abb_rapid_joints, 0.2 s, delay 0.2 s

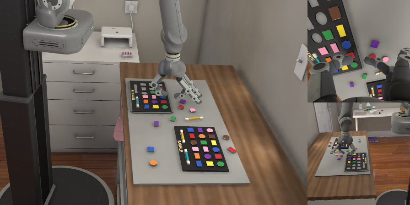R joints -2 46 9 120 -37 15 43, 510 73 47, 5 -1 -100, 99 -11 6, 29, tips 0 -28 158, 30 119 162, 0 25 160, -30 123 158. Torso joints 927. Base. Camera 517 -1406 899, -4 86 -52, 99 10 8
MoveAbsJ [-1.8,46.2,8.9,119.9,-37.1,15.4,42.6], vmax, fine, tool0;
g_MoveTo 29.4;
Set_thumb [0.0,-27.5,157.9];
Set_index [30.3,119.4,161.6];
Set_middle [0.0,25.1,159.8];
Set_ring [-30.3,123.3,158.3];
Set_torso [926.9];
Set_base [0.0,0.0,0.0];

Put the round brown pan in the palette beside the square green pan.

MoveAbsJ [7.5,50.7,10.7,107.0,-33.6,25.0,41.9], vmax, fine, tool0;
g_MoveTo 29.6;
Set_thumb [0.0,-27.9,157.4];
Set_index [30.3,121.1,159.7];
Set_middle [0.0,25.5,159.7];
Set_ring [-30.3,125.7,155.9];
Set_torso [925.7];
